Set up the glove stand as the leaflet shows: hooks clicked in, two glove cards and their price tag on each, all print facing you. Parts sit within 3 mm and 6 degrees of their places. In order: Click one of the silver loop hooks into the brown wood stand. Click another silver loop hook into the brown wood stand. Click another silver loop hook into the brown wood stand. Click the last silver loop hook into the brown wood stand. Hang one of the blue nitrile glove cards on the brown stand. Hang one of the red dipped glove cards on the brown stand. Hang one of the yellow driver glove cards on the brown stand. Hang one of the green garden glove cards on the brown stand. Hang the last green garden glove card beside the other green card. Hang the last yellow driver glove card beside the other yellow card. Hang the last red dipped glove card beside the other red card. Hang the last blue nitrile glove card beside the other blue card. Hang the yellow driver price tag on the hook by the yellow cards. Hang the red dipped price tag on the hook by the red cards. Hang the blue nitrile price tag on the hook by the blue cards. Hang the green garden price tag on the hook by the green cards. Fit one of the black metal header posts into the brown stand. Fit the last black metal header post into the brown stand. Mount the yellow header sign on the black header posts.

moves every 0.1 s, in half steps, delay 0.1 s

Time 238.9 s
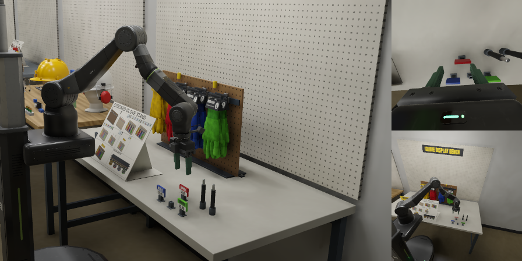C515 R492655664506600504560500420065e435531700

R502530491
hold
R497500500500498500500
hold
hold
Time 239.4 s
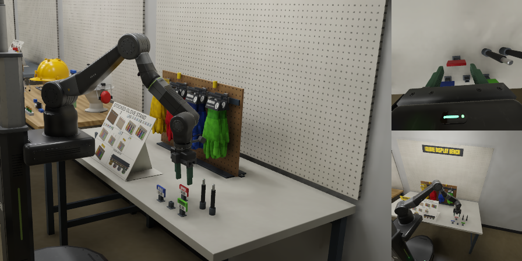C515 R493662660506600504560500420065e438536697

R499510502500502500500
R499522502500504500500
R499532502
R499534502500502500500
R499528502
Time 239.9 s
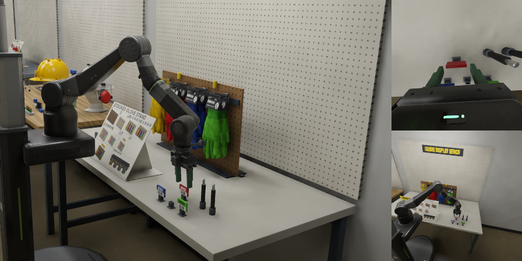C515 R493666660506600504559500419065e439539696

R499520502
R499510502
hold
R497498500
R497498500500500500460
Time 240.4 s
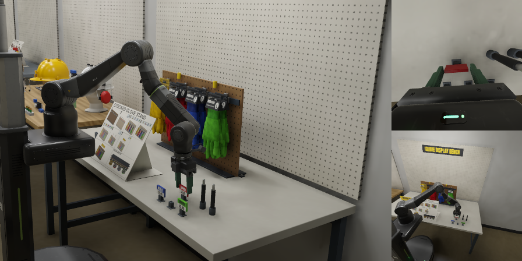C515 R493671660506600504559500419065e441543695

R497498500500500500460
R497498500500500500460
hold
R497498500500500500460
R499498502500500500490
R500494500500500500490
R497478500500500500490
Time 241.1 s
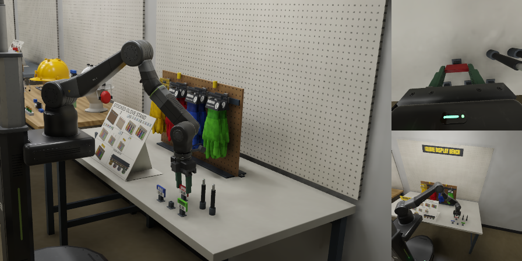C515 R493671660505600505559501419055e441543695

R498456503
R495430516
R491416536
R483416560
R478424576500500500500
